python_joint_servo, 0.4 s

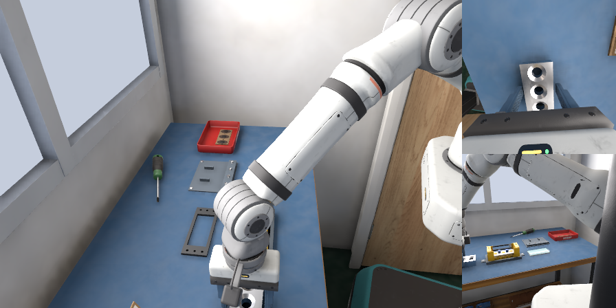R joints -53 56 73 0 51 -54, 461 526 826, 0 -1 -100, 96 29 -1, 67. Torso joints 493. Camera 318 852 1371, 38 -76 -54, -90 -43 -3
arm.servo_j([-0.920, 0.980, 1.277, -0.001, 0.893, -0.939])
arm.gripper.move(0.067)
torso.move(0.493)

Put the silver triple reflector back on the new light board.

arm.servo_j([-0.921, 0.973, 1.280, -0.001, 0.898, -0.939])
arm.gripper.move(0.054)
